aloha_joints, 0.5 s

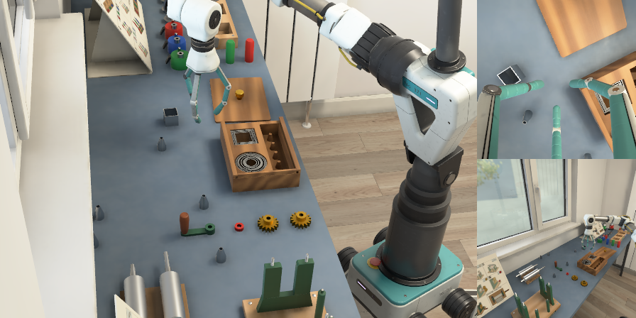R joints -31 102 54 103 -79 97 106, 483 -406 77, 0 0 -100, -12 99 0, 54, tips 0 -33 199, 29 17 200, -29 17 199. Torso joints 191. Base. Camera 1342 974 1287, -44 -62 -64, -83 56 3
[-0.546, 1.785, 0.940, 1.802, -1.382, 1.697, 1.857, 0.31, 0.000, -0.033, 0.199, 0.029, 0.017, 0.200, -0.029, 0.017, 0.199, 0.191, 0.000, 0.000, 0.000]

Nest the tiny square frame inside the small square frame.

[-0.562, 1.803, 0.879, 1.521, -1.418, 1.663, 1.565, 0.31, 0.000, -0.033, 0.199, 0.029, 0.017, 0.200, -0.029, 0.017, 0.199, 0.191, 0.000, 0.000, 0.000]
